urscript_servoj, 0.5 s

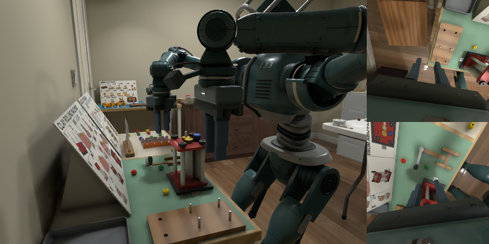R joints 110 21 -109 93 -72 78 125, 462 -58 167, 0 0 -100, -84 -54 0, 32. L joints 125 63 -119 96 -75 92 28, 454 370 226, 0 0 -100, -2 -100 0, 33. Torso joints 364. Base. Camera 633 746 372, -29 -93 -22, -95 30 -1
servoj([1.9133, 0.3641, -1.9036, 1.6285, -1.2581, 1.3612, 2.1731]) # right
rq_move(180) # right
servoj([2.1897, 1.1017, -2.0823, 1.6726, -1.3015, 1.5995, 0.4875]) # left
rq_move(178) # left
set_torso([0.364])
set_base([0.000, 0.000, 0.0000])

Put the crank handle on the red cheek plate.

servoj([1.7708, 0.4384, -2.0417, 1.4917, -1.3504, 1.2177, 2.5218]) # right
